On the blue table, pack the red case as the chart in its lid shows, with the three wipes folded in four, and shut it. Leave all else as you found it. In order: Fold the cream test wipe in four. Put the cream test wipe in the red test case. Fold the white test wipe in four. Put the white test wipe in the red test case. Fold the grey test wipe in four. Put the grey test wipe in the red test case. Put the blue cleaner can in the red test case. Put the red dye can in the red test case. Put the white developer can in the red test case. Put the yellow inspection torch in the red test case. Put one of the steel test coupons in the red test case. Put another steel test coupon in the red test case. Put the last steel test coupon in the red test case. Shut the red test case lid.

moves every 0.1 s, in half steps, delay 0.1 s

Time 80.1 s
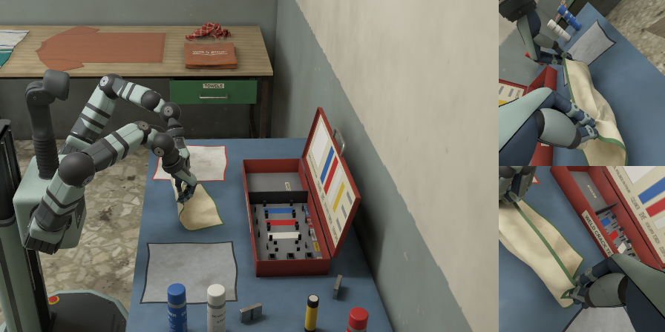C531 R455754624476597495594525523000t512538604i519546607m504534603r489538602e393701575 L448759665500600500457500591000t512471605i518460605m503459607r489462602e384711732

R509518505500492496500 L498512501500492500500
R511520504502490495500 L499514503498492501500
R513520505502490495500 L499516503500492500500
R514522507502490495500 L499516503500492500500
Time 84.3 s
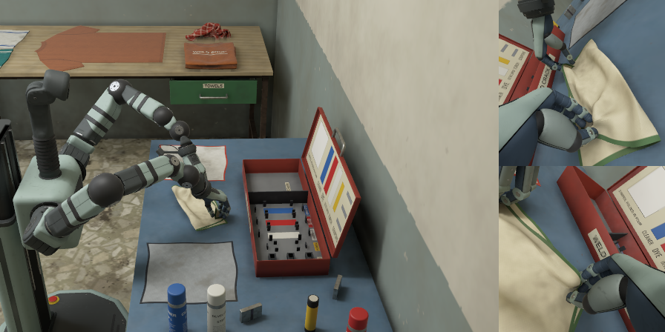C531 R480776634500600500587500549026t513523606i518562608m502561608r488566604e411715573 L460779673500600500436500577022t513476605i518444606m503440608r488441604e390717734

Rt500486498i500510498r501507499 Lt500510500i499491499m500494498r502492498
Ri500502500r501505499 Lt500503500
Ri500499500 Li500501500
Rm500501500 Lm500499500
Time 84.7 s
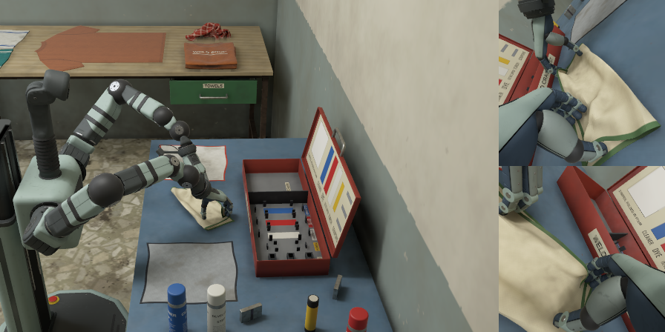C531 R480776634500600500587500549062t513502604i518577605m503576605r489576602e411715573 L460778673500600500436500577049t513492605i518429605m503431605r490431602e390717734

hold
L496498502
L495498503
L495498504
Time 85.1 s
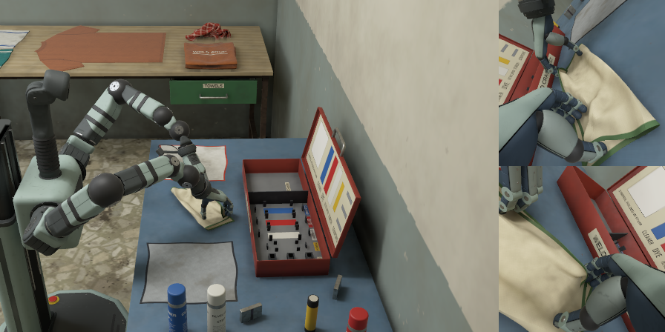C531 R480776634500600500587500549061t513502604i518576605m503576605r489577602e411715572 L460778673500600500436500577049t513492604i518430605m503430605r490430602e390717735

L495498504
L495500503
L495500503
R497498497 L495498504
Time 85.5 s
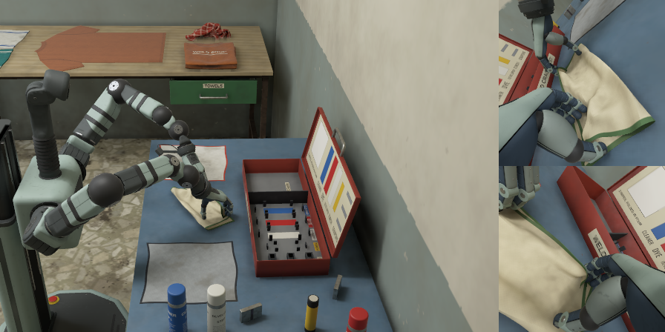C531 R480776634500600500587500549062t513502604i518576605m503576605r489577602e411715572 L459779674500600500436500577049t513492604i518430605m503430605r490430602e389717735

L495498504
R495498498 L495498503
R494500496 L495498503
R494498496 L494500505
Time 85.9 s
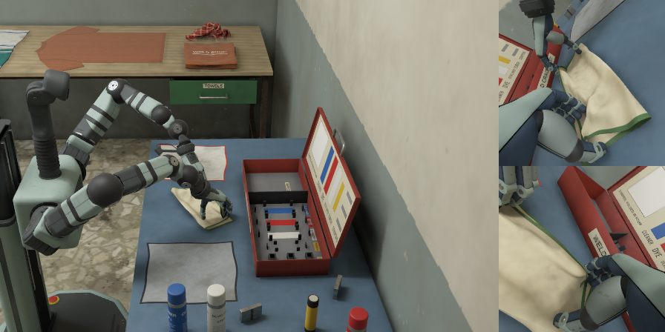C531 R480776634500600500587500549062t513502604i518576605m503576605r489577602e411715572 L459778675500600500436500577049t513492604i518430605m503430605r490430602e388717736

R494498496 L494500505
L495498503
R495500498 L495498503
R494500496 L495498503
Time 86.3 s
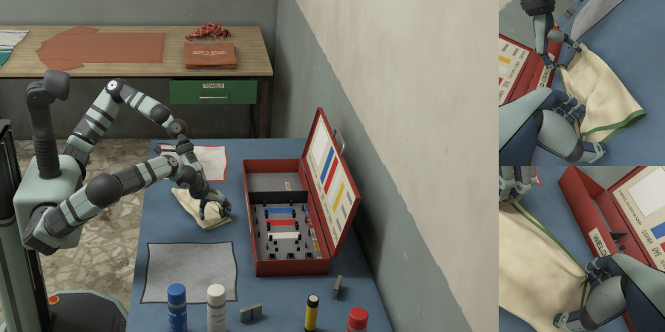C531 R479776634500600500587500549062t513502604i518576605m503576605r489577602e410715571 L458778676500600500436500577049t513492604i518430605m503430605r490430602e387718737

R494498496 L495500504
R495498498 L495500504
R495498498 L495498503e503508505
R495498498
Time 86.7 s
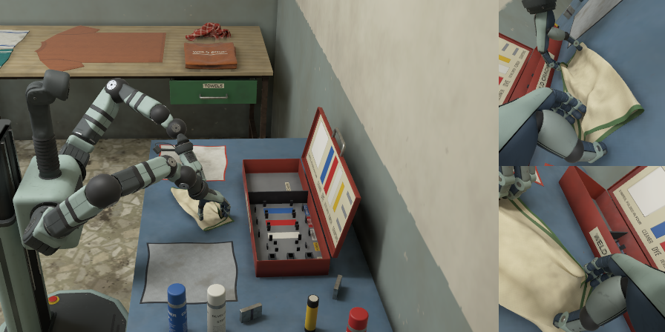C531 R478776633500600500587500549062t513502604i518576605m503576605r489577602e410715571 L457778677500600500436500577049t513492604i518430605m503430605r490430602e387718738

R494498496
R494498496
hold
R497500497
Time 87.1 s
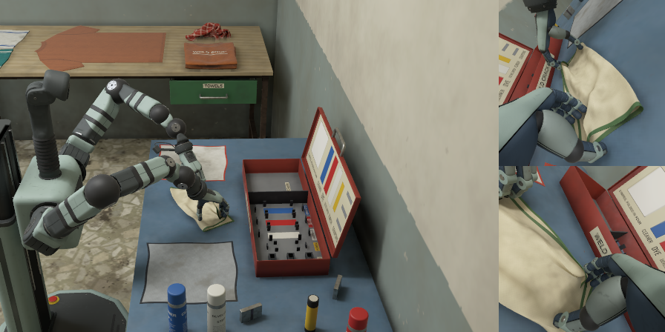C531 R477776633500600500587500549062t513502604i518576605m503576605r489577602e409715570 L457778677500600500436500577049t513492604i518430605m503430605r490430602e387719739

hold
hold
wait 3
R498492501 L498490501
R498488501 L498480501
